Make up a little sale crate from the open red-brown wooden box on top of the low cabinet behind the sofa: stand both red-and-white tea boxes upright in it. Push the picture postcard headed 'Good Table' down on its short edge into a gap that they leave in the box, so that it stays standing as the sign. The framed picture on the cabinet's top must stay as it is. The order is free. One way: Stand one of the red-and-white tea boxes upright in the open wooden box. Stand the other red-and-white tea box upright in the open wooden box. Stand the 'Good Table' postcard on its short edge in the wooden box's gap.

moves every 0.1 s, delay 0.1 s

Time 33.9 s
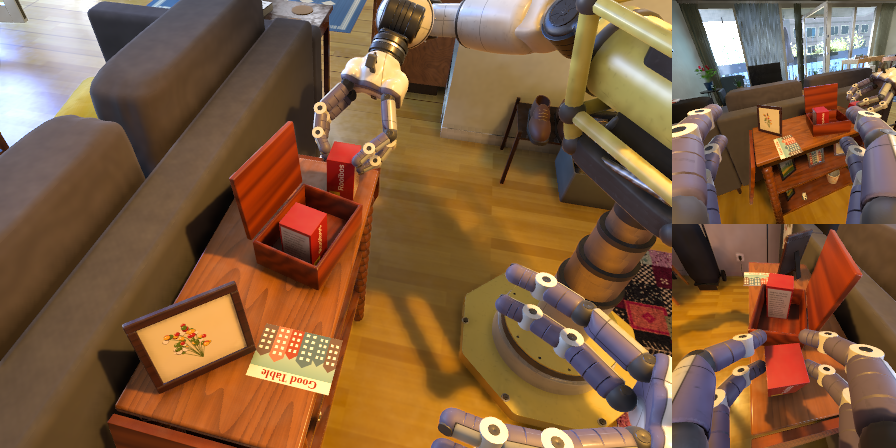C546 R505661453461559429409487539052t529460733i529537733m471543734r471455734e568655618 L546623314415507552552514584202t529617735i529383734m471383734r471617734e691709265

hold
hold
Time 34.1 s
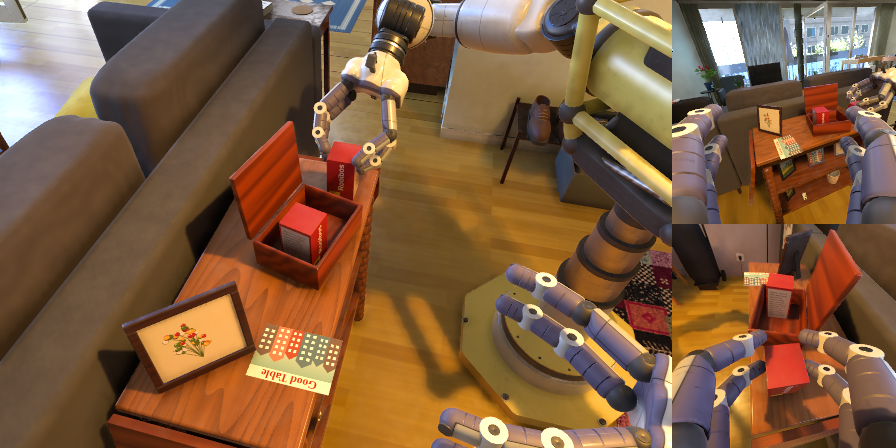C546 R505661453461559429409487539052t529460733i529537733m471543734r471455734e568655618 L546623314415507552552514584202t529617735i529383734m471383734r471617734e691709265

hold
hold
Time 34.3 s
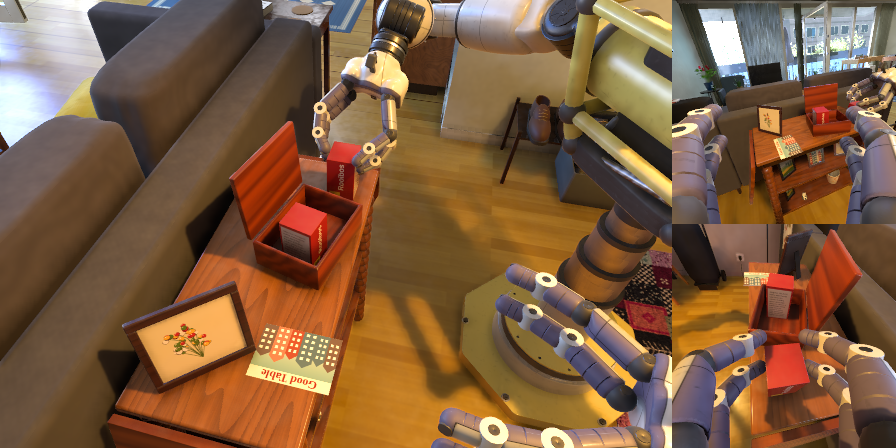C546 R505661453461559429409487539052t529460733i529537733m471543734r471455734e568655618 L546623314415507552552514584202t529617735i529383734m471383734r471617734e691709265

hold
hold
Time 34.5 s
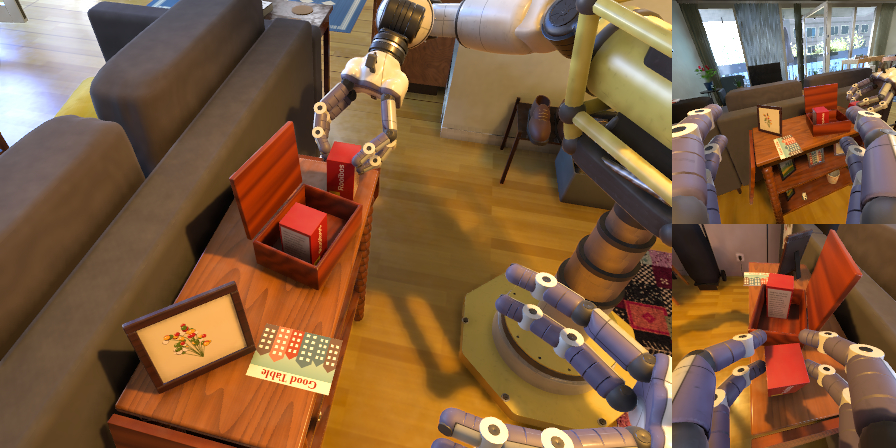C546 R505661453461559429409487539052t529460733i529537733m471543734r471455734e568655618 L546623314415507552552514584202t529617735i529383734m471383734r471617734e691709265

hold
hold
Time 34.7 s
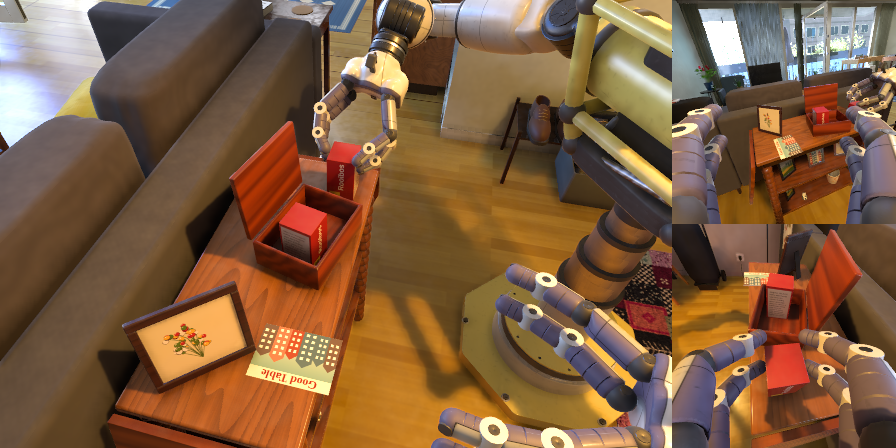C546 R505661453461559429409487539052t529460733i529537733m471543734r471455734e568655618 L546623314415507552552514584202t529617735i529383734m471383734r471617734e691709265

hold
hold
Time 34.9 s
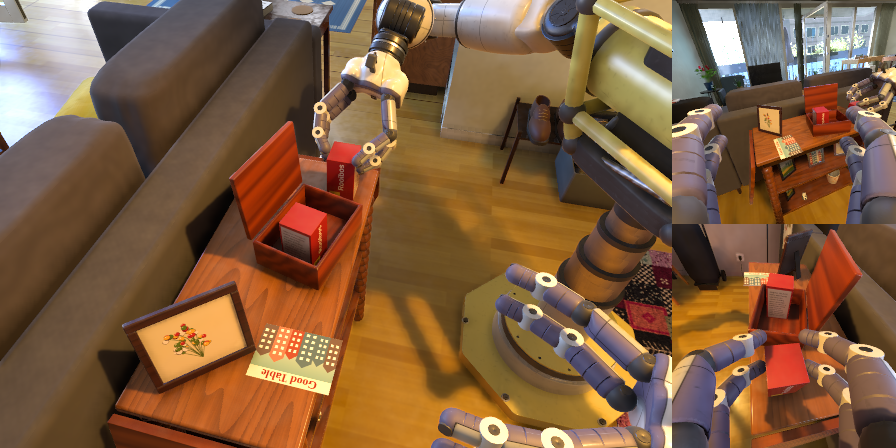C546 R505661453461559429409487539052t529460733i529537733m471543734r471455734e568655618 L546623314415507552552514584202t529617735i529383734m471383734r471617734e691709265

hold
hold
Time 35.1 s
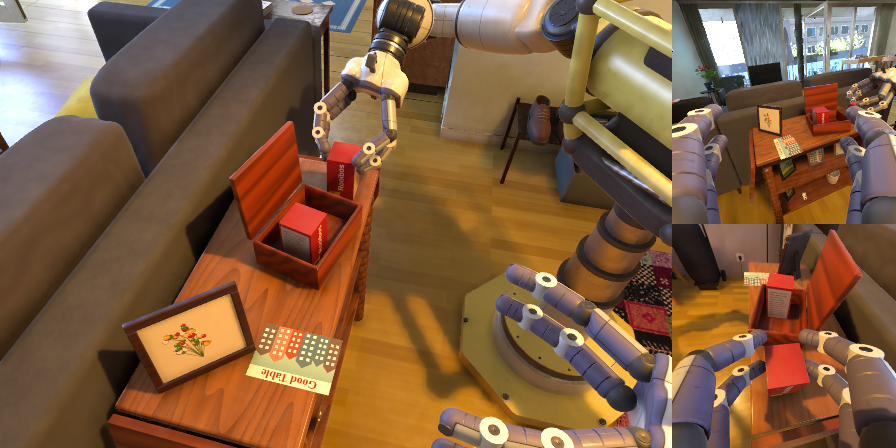C546 R505661453461559429409487539052t529460733i529537733m471543734r471455734e568655618 L546623314415507552552514584202t529617735i529383734m471383734r471617734e691709265

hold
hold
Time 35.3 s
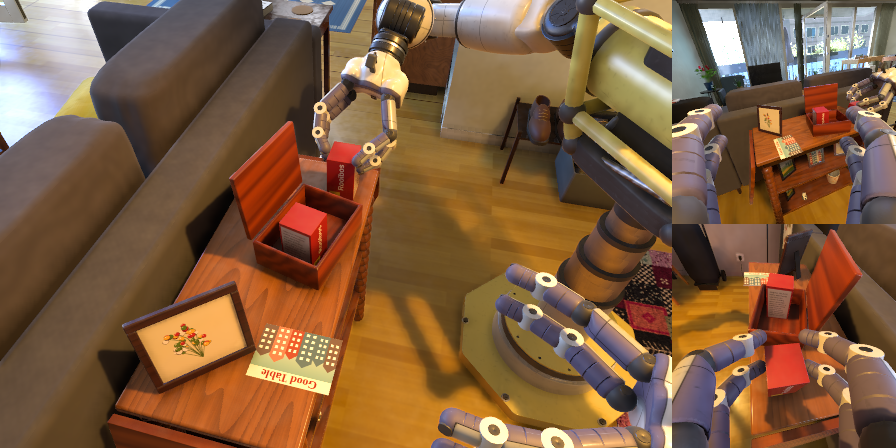C546 R505661453461559429409487539052t529460733i529537733m471543734r471455734e568655618 L546623314415507552552514584202t529617735i529383734m471383734r471617734e691709265

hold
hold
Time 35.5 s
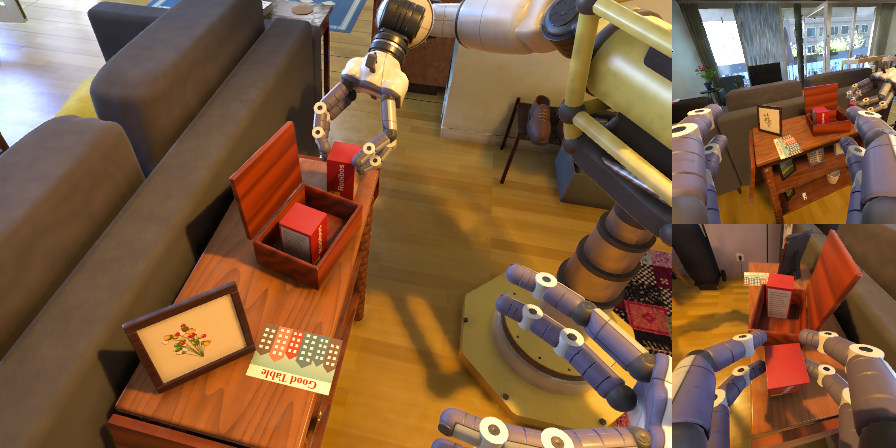C546 R505661453461559429409487539052t529460733i529537733m471543734r471455734e568655618 L546623314415507552552514584202t529617735i529383734m471383734r471617734e691709265

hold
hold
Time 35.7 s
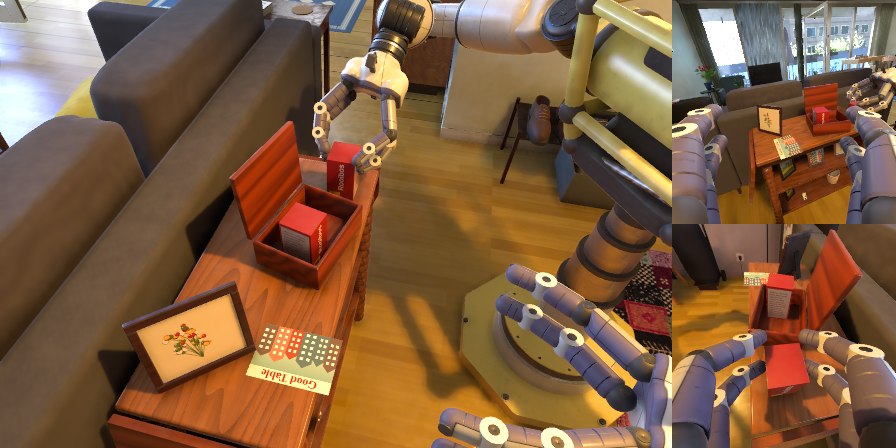C546 R505661453461559429409487539052t529460733i529537733m471543734r471455734e568655618 L546623314415507552552514584202t529617735i529383734m471383734r471617734e691709265

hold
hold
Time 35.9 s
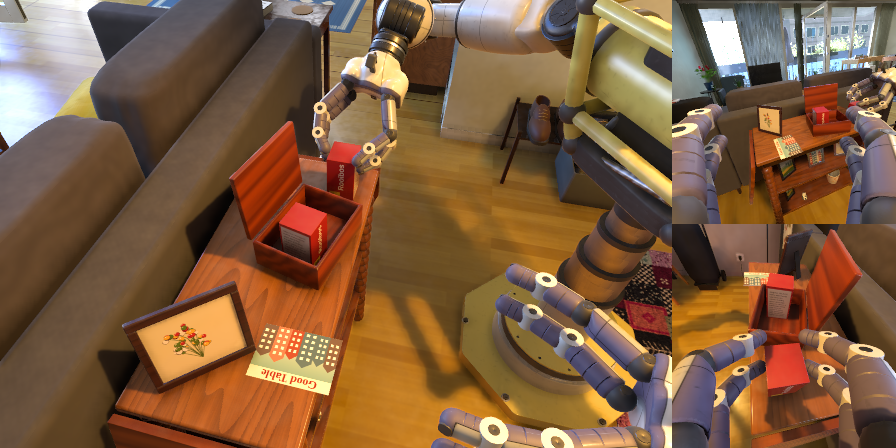C546 R505661453461559429409487539052t529460733i529537733m471543734r471455734e568655618 L546623314415507552552514584202t529617735i529383734m471383734r471617734e691709265

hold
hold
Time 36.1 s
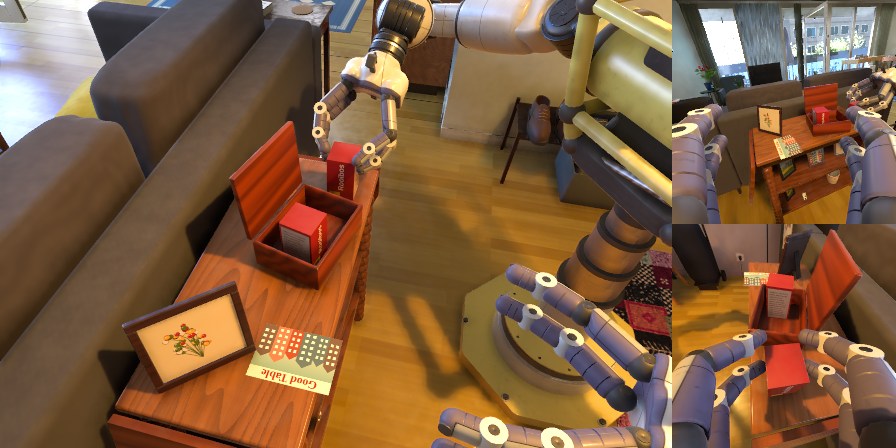C546 R505661453461559429409487539052t529460733i529537733m471543734r471455734e568655618 L546623314415507552552514584202t529617735i529383734m471383734r471617734e691709265

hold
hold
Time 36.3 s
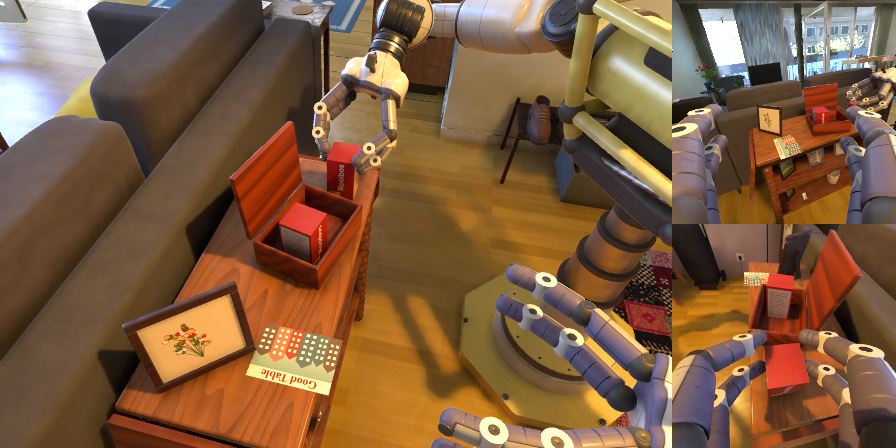C546 R505661453461559429409487539052t529460733i529537733m471543734r471455734e568655618 L546623314415507552552514584202t529617735i529383734m471383734r471617734e691709265

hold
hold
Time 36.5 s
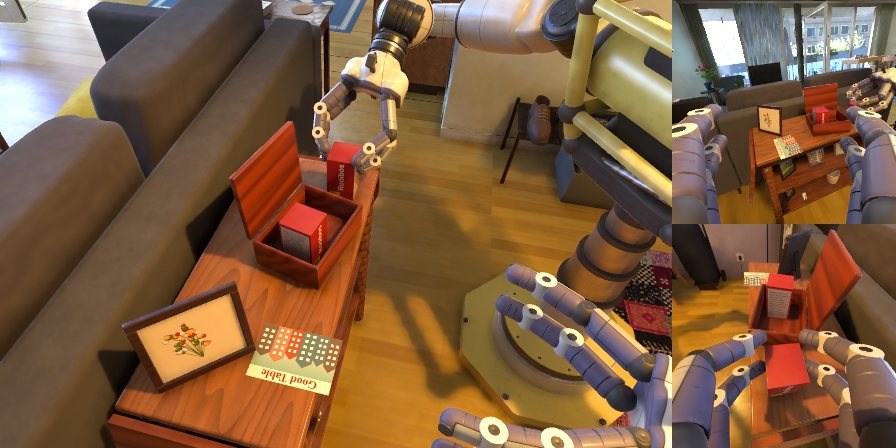C546 R505661453461559429409487539052t529460733i529537733m471543734r471455734e568655618 L546623314415507552552514584202t529617735i529383734m471383734r471617734e691709265

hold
R500498499
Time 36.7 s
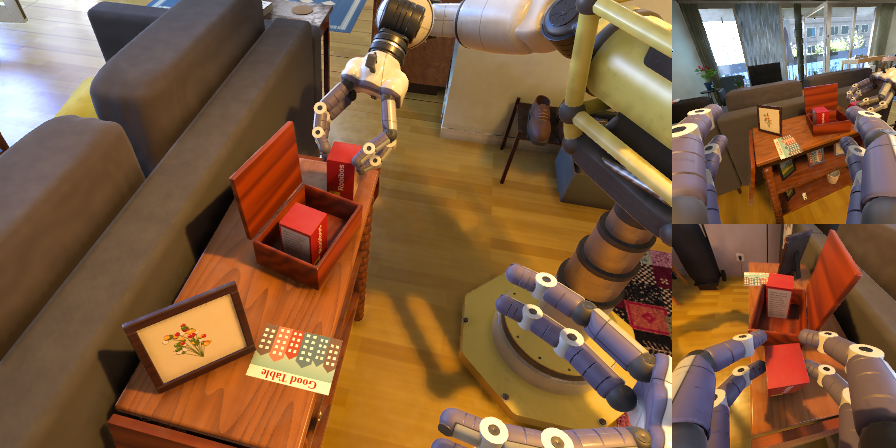C546 R505661453461559429409487539052t529460733i529537733m471543734r471455734e568655618 L546623314415507552552514584202t529617735i529383734m471383734r471617734e691709265

R500489497501502500500
R499479494501503500500
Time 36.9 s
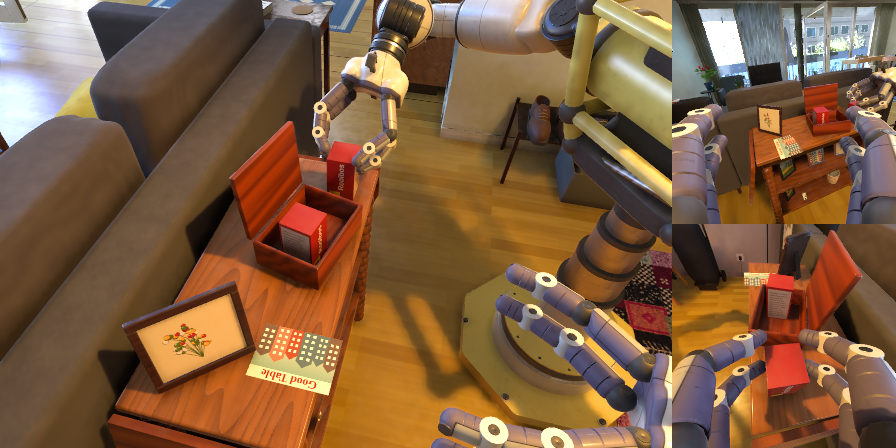C546 R505660453461559429409487540052t529460733i529537732m471543734r471455734e568655618 L546623314415507552552514584202t529617735i529383734m471383734r471617734e691709265

R499467489501505500500
R498460484501506501500
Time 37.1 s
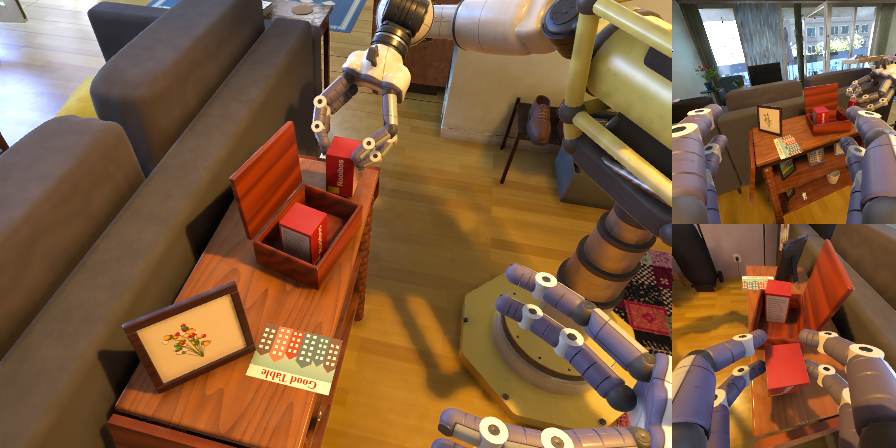C546 R505656452459559430410487541052t529460733i529537732m471543734r471455734e564656614 L546623314415507551552514584202t529617735i529383734m471383734r471617734e691709265

R495461475502507501500
R491466467501508501500
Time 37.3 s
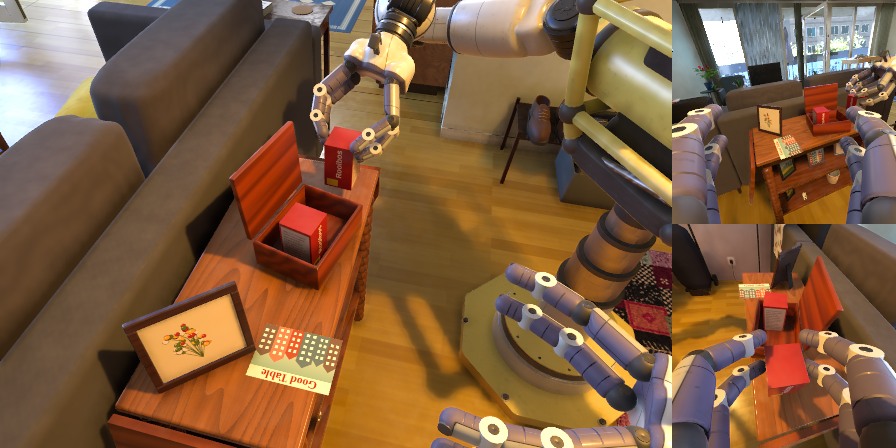C546 R504646448455559433413486547052t529460733i529537732m471543734r471455734e556656607 L546623314415507551552514584202t529617735i529383734m471383734r471617734e691709265

R487480458500508500500
R485491454499507500500
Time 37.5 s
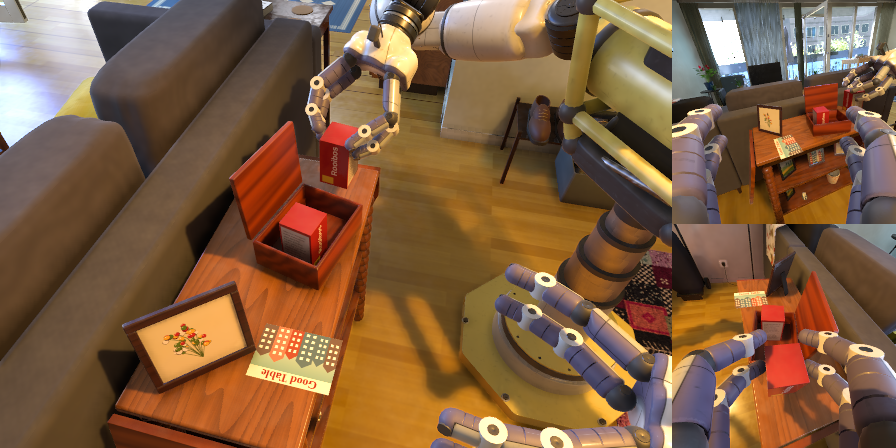C546 R501639440451560436416486552052t529460733i529537732m471543734r471456734e545656594 L546623314415507551552514584202t529617735i529383734m471383734r471617734e691709265

R485499454499506500500
R487501459499505500500
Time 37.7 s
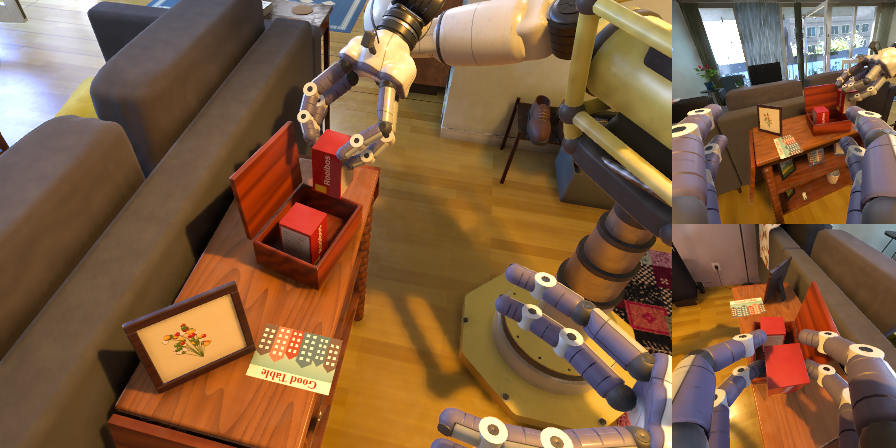C546 R497638430449560439418487556052t529460733i529537732m471543734r471456734e536656580 L546623313415507551552513584202t529617735i529383734m471383734r471617734e691709264

R490502469498504501500
R493503480
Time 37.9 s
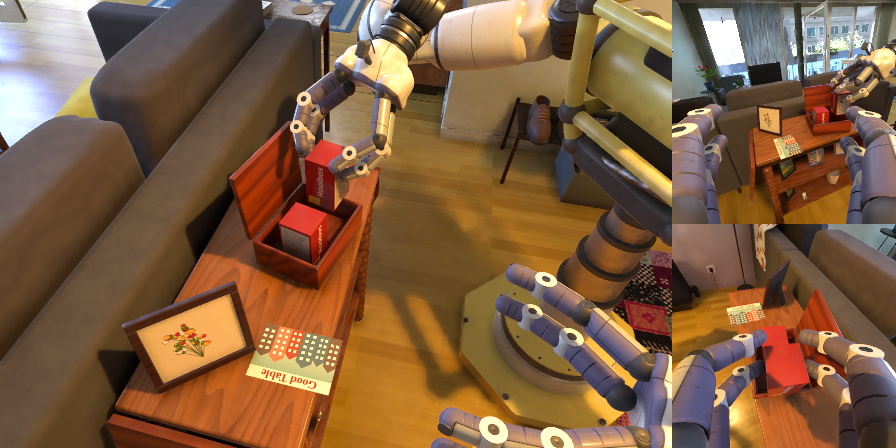C546 R495639422447560441420487559052t529460733i529537732m471543734r471455734e531657569 L546623314415507551552513584202t529617735i529383734m471383734r471617734e690709264

R497501491499501501500
hold
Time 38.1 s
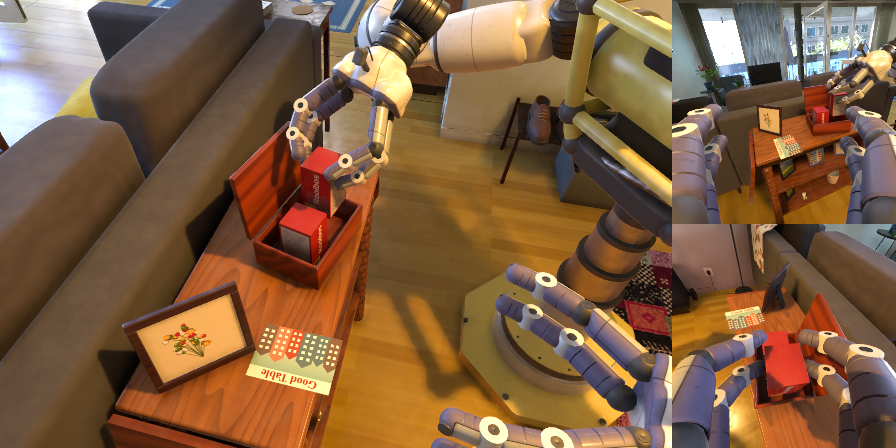C546 R493639419446559441421487560051t529460733i529537732m471543734r471456734e529658564 L546623314415507552552514584202t529617735i529383734m471383734r471617734e691709265

R500500499
hold
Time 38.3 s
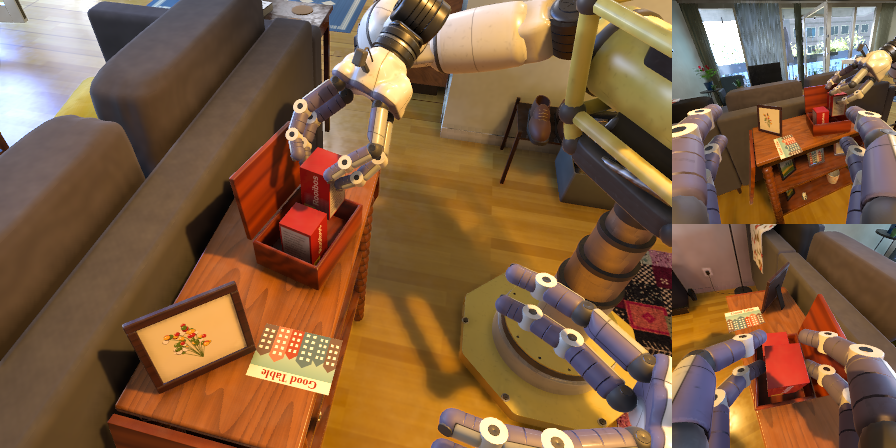C546 R493639418445559441421487560051t529460733i529537732m471543734r471456734e529658563 L546623313415507552552514584202t529617735i529383734m471383734r471617734e691709265

hold
hold
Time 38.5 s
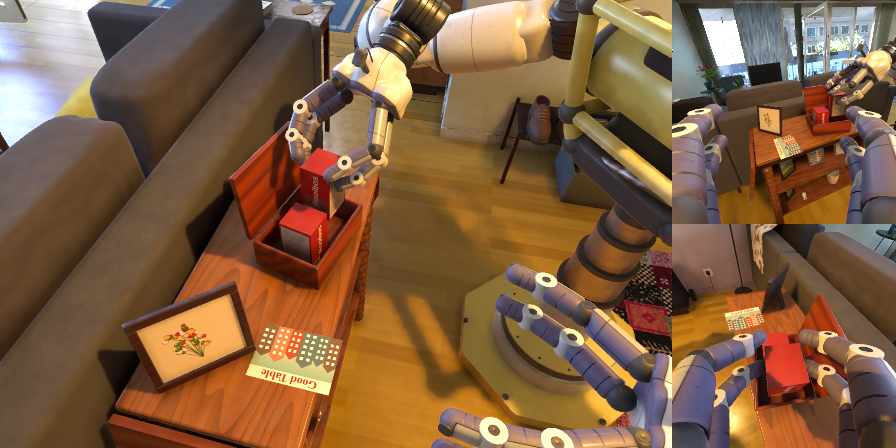C546 R493639418445559441421487560051t529460733i529537732m471543734r471455734e529658563 L546623313415507551552513584202t529617735i529383734m471383734r471617734e691709265

R500510500500499499500
R500521500500498499500
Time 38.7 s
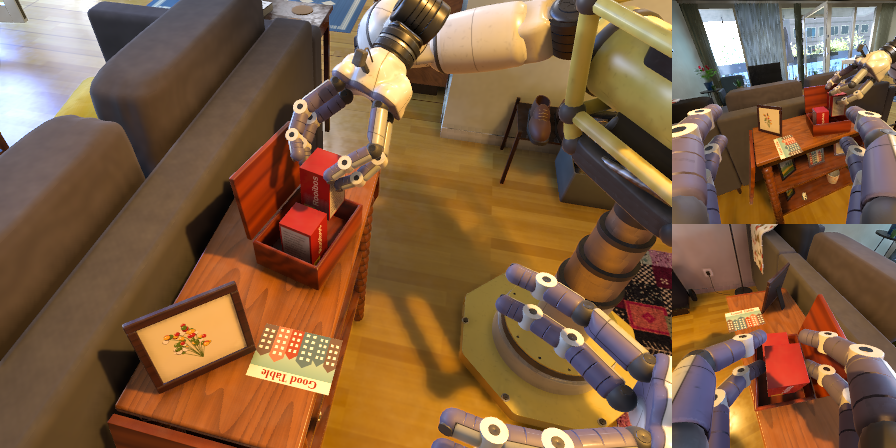C546 R493639418445559441421487560051t529460733i529537732m471543734r471456734e529658563 L546623313415507551552513584202t529617735i529383734m471383734r471617734e691709265

R499530500
R500532500
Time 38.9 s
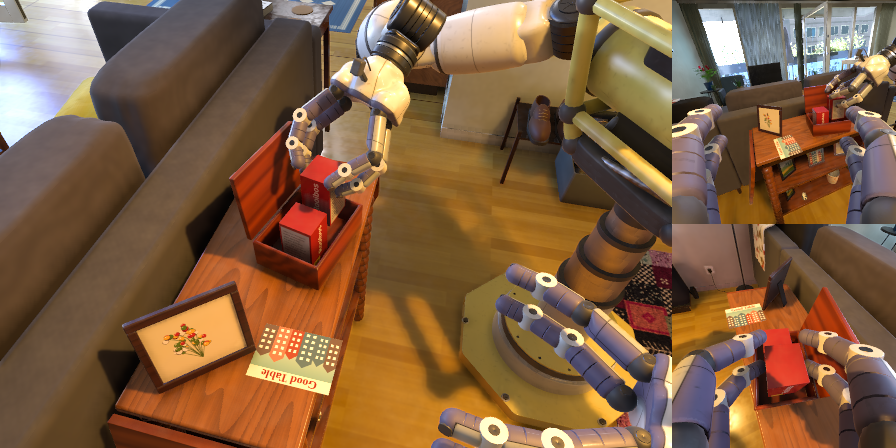C546 R493645418447560440420488559051t529460733i529537732m471543734r471455734e530660565 L546623314415507552552513584202t529617735i529383734m471383734r471617734e691709265

R500528500
R501522501
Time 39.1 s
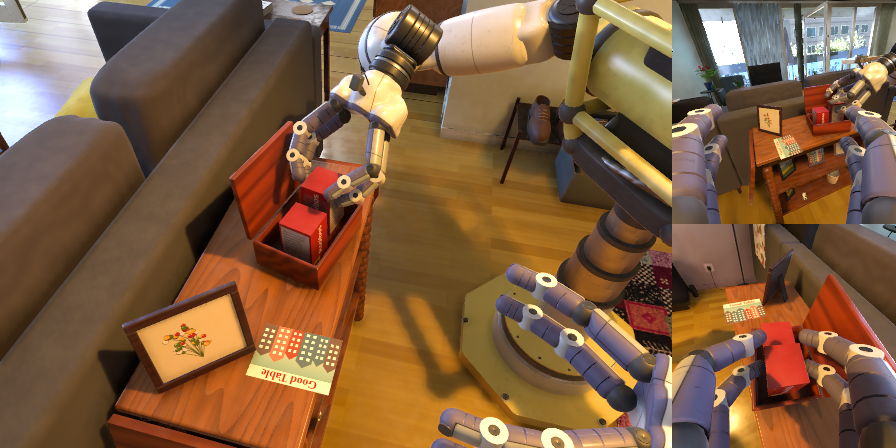C546 R493652418447560440420488559051t529460733i529537732m471543734r471456734e533664568 L546623313415507552552513584202t529617735i529383734m471383734r471617734e691709265

R501516501
R501512501
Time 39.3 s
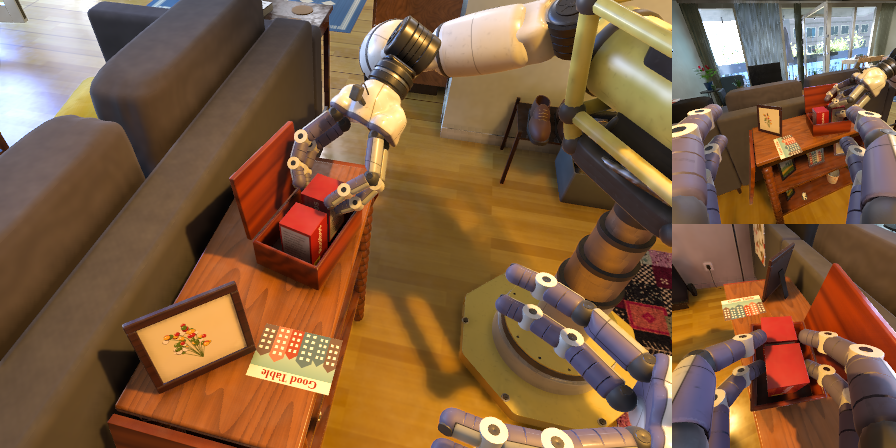C546 R493656418447560440420488559051t529460733i529537732m471543734r471455734e535667569 L546623314415507552552514584202t529617735i529383734m471383734r471617734e691709265

R500506500
hold
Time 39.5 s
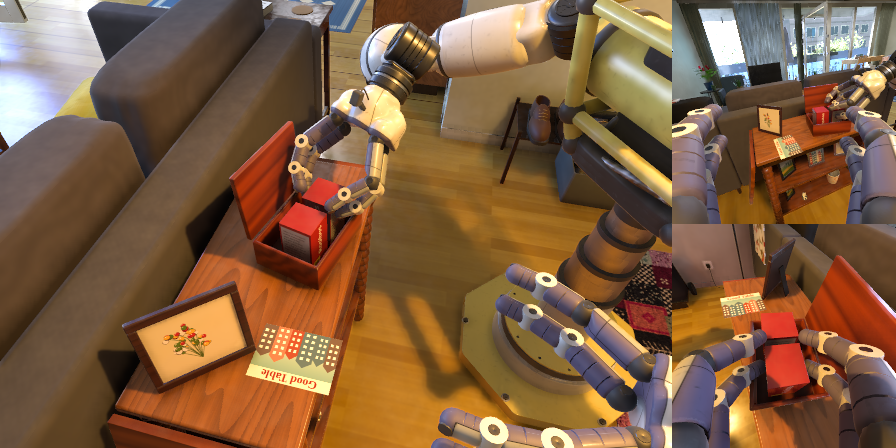C546 R493659418447559440420488559051t529460733i529537732m471543734r471456734e536668571 L546623314415507552552514584202t529617735i529383734m471383734r471617734e691709265

hold
L494506508497497502500t500494500i500506500m500506500r500494500
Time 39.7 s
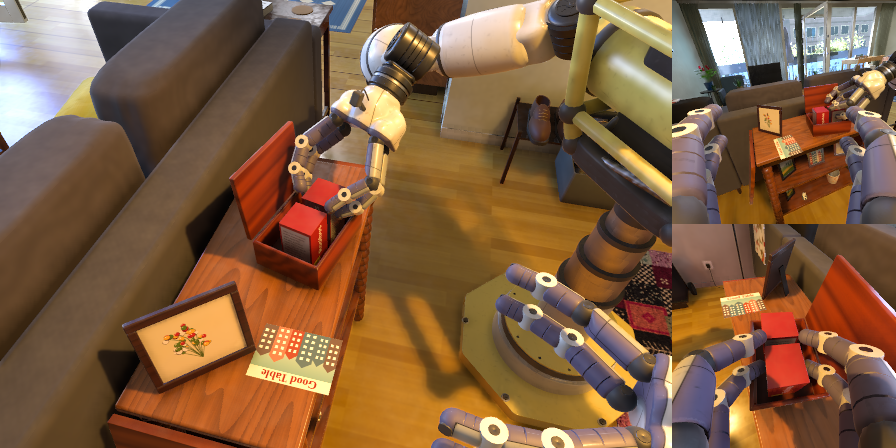C546 R493659418447560440420488559051t529460733i529537732m471543734r471456734e536668571 L546623313415507552552514584202t529617735i529383734m471383734r471617734e691709265

Rt500496500i500505500m500498499r500503499 L487513516493494505500t500488500i500512500m500512500r500488500
Rt500488501i500515502m500508501r500493501 L480521525490492509500t500489500i500512500m500512500r500488500
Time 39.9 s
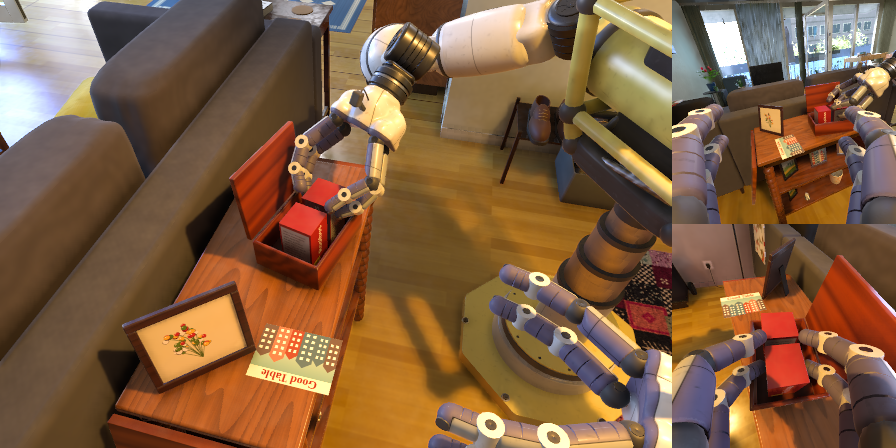C546 R493659418447560440420488559052t529460733i529537732m471543734r471456734e536668571 L544624316413507549549517585200t529613735i529387735m471387735r471613735e691710265

R500500500t500483501i500521502m500515501r500486501 L476527531487490512500t500491500i500511500m500511500r500489500e497532540
Rt500486501m500515501r500486501 L474532534485490515500t500494500i500511500m500511500r500489500e501538551
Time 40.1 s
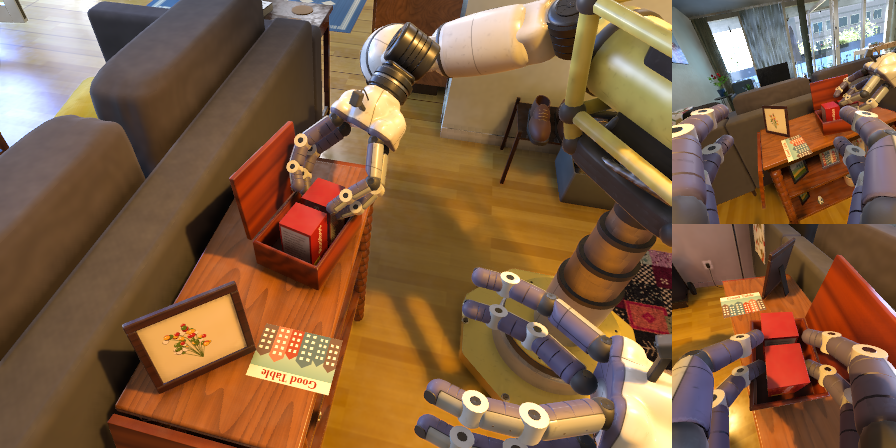C546 R493659418447560440420488559069t529451734i529546734m471547734r471452734e536668571 L539629321410504543542528586183t529605735i529396735m471396735r471604735e690714269

Rm500509500 L475533533484492516500t500495500i500511500m500511500r500489500e508536552
Rr500497500 L476538532483495517500t500494500i500511500m500511500r500489500e517528542
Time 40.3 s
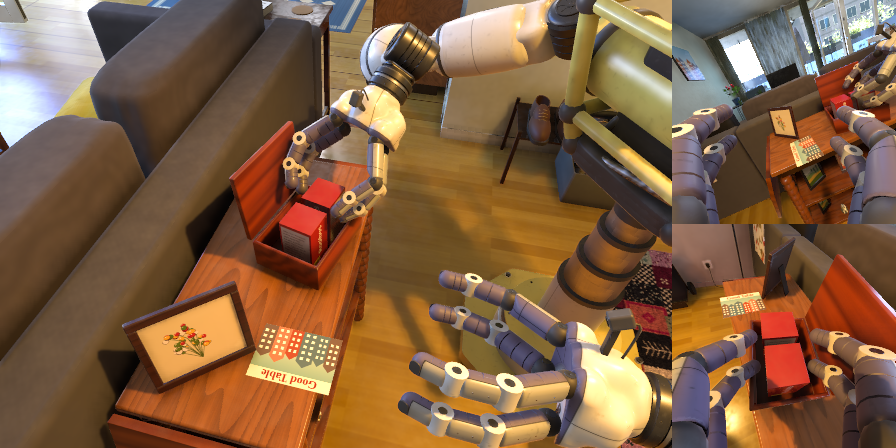C546 R493659418447560440420488559089t529442735i529557734m471557735r471443735e536668570 L533636328407499536532543584171t529600735i529403735m471403735r471597735e690722280

L477540530483498517500t500493500i500511500m500511500r500489500e523514521
Ri500501500 L481539525484502516500t500492500i500511500m500511500r500489500
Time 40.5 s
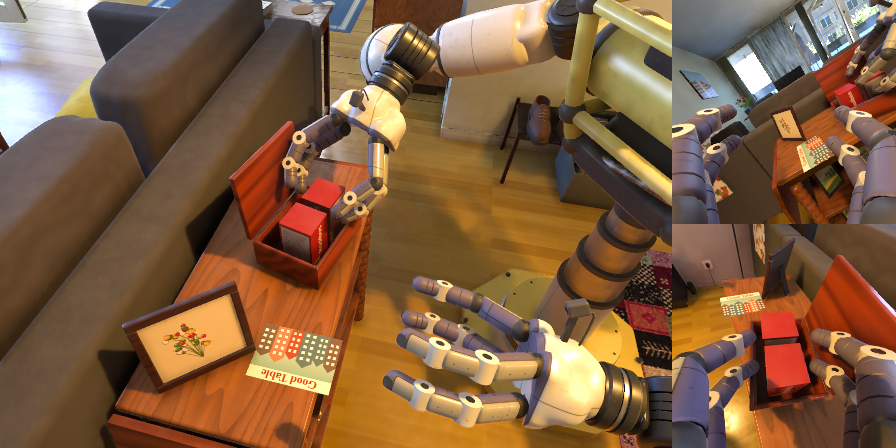C546 R493659418447560440420488559091t529441735i529558734m471559735r471441735e536668570 L529641333406493534525555580164t529598735i529408735m471408735r471592735e693728289

R500499500 L483537521484505514500t500492500i500511500m500511500r500489500
R501495501 L487532515485506509500t500491500i500512500m500512500r500489500e508462442
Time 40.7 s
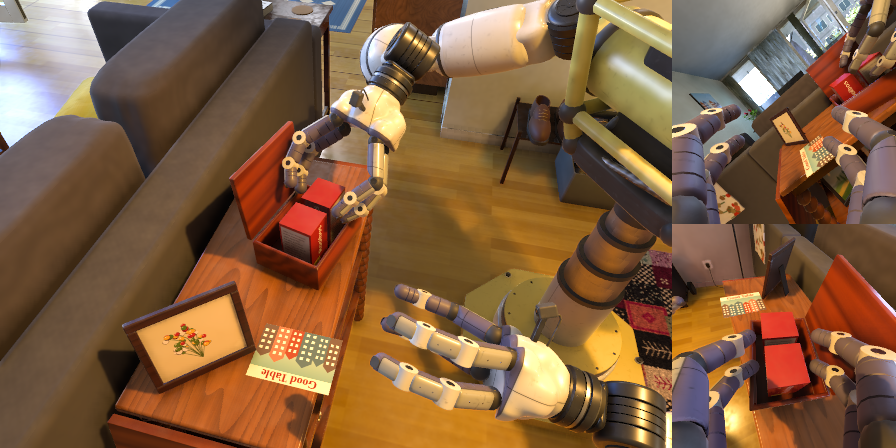C546 R493659418447560440420488559092t529441735i529558734m471559735r471441735e536668570 L523651340408484536516570570148t529591735i529417735m471417735r471583735e697728289

R503491504 L491526510486507505500t500491500i500512500m500512500r500488500e499453437
R505487506 L493521508487508503500t500491500i500512500m500512500r500488500
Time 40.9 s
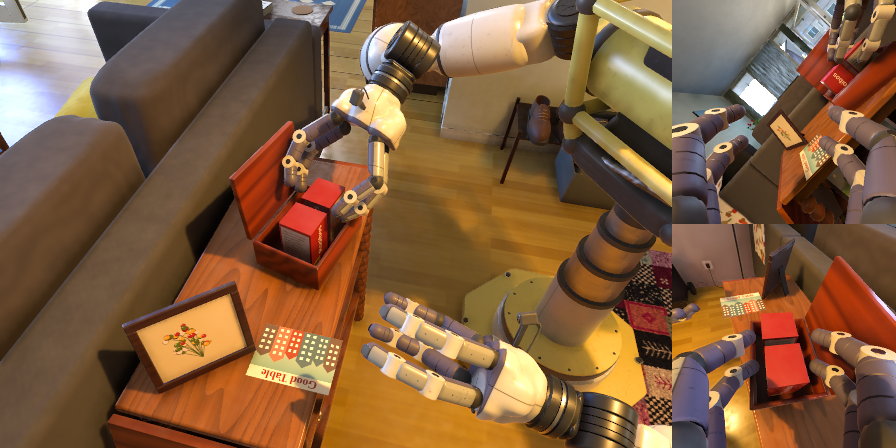C546 R494658419447560440420488559092t529441735i529558734m471559735r471441735e536668570 L521657343411482541513578562135t529585735i529424735m471424735r471576735e699722279

R504486506 L493518506488507501500t500491500i500512500m500512500r500488500
R504487507 L494515503489506500500t500490500i500512500m500512500r500488500
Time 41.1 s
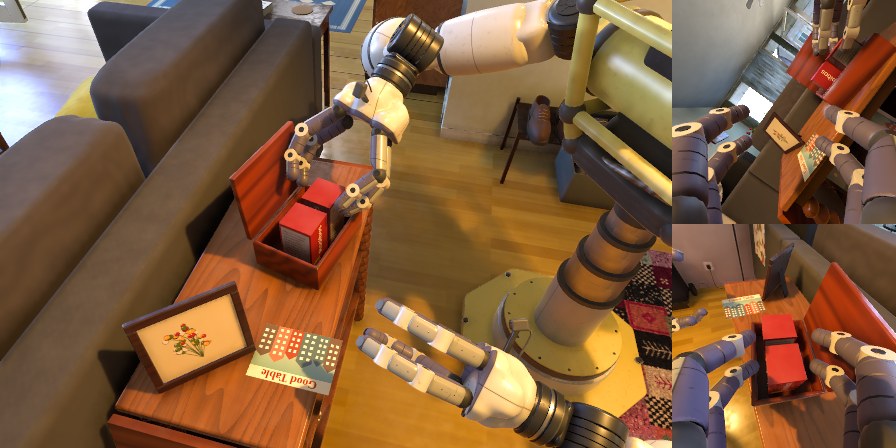C546 R495654420447559440420488559092t529441735i529558734m471559735r471441735e535666571 L519661345413483547513583554122t529579735i529432735m471432735r471569735e698712267

R505487508 L496511504490505499500t500490500i500512500m500512500r500488500
R505487508e499495504 L497511502491505498500t500490500i500512500m500512500r500488500
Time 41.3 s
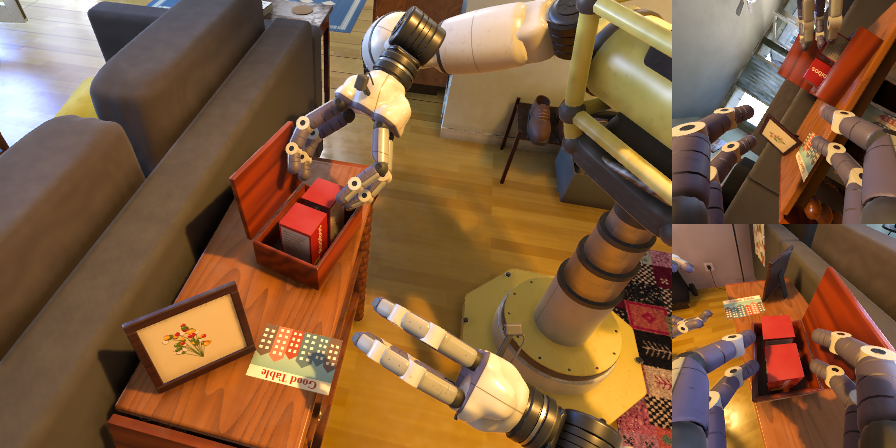C546 R496652422447560440420488559092t529441735i529558734m471559735r471441735e535664572 L518664346415486551514587547108t529573735i529439735m471439735r471561735e695700256

R505487510500499500500e501495506 L498509503491505498500t500489500i500512500m500512500r500488500
R505488512500498499500 L498510501491504498500t500488500i500512500m500512500r500488500
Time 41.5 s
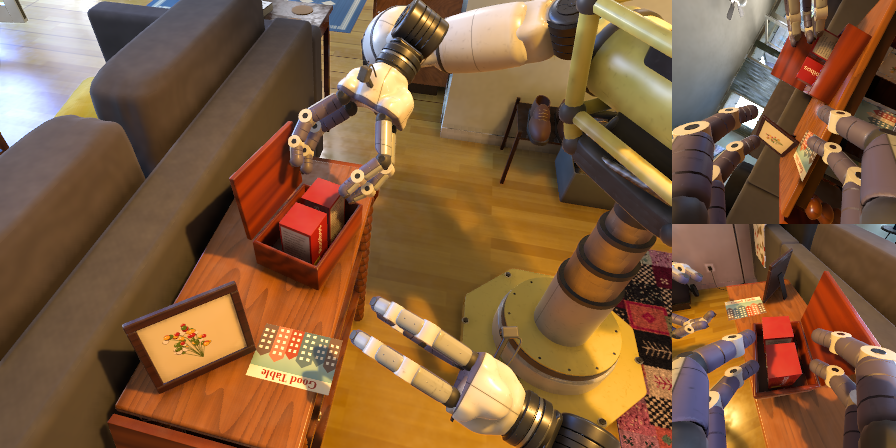C546 R497649423447559440420488559092t529441735i529559734m471559735r471441735e535663573 L518666347416489554515589542094t529566735i529446735m471446735r471554735e692690248

R505487514 L499507502492504498500t500488500i500512500m500512500r500488500
R506488515500498500500 L499507503492504498500t500488500i500512500m500512500r500487500e483451478
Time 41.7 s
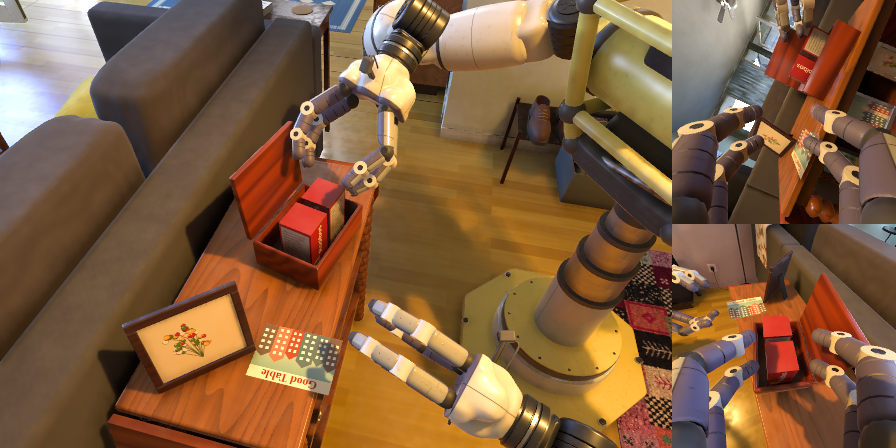C546 R498646426448560439419488558092t529441735i529559734m471559735r471441735e535662575 L517669348418493556517592536079t529558735i529454735m471454735r471547735e689678241

R507489517500497500500 L499508502491504498500t500487500i500512500m500512500r500487500e483454482
R507489521500497500500 L499508504491504499500t500487500i500513500m500513500r500487500e484458485
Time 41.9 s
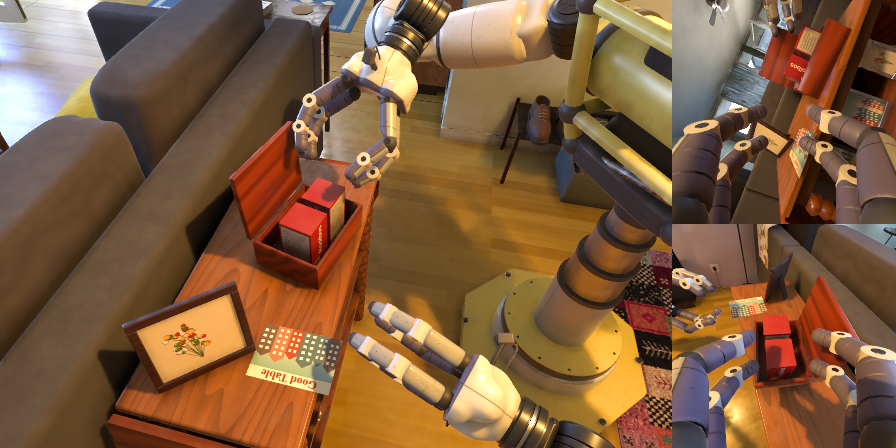C546 R499643430449560438418488556092t529441735i529559734m471559735r471441735e536660578 L517671348419496558518593531063t529550735i529461735m471461735r471539735e686669237

R506490521500497500500 L499509503492504499500t500487500i500512500m500512500r500488500e484460488
R506490521500497500500 L499509502492504499500t500487500i500506500m500506500r500494500e484461490
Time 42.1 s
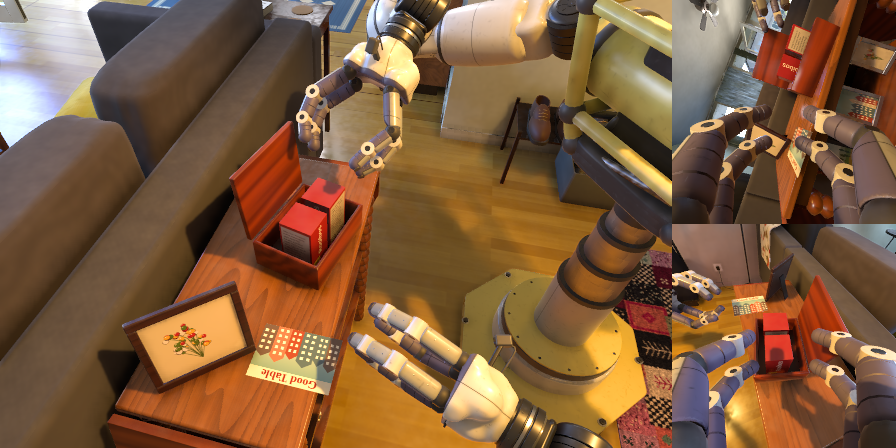C546 R501641434450559437417488555092t529441735i529559734m471559735r471441735e538658583 L517673349420500560519595525047t529541735i529469735m471469735r471531735e683661234

R507489522500497499500 L500509502492505500500t500487500i500504500m500504500r500496500e484461491
R507489523500497499500 L500509502493505501500t500497499i500505499m500505499r500495499
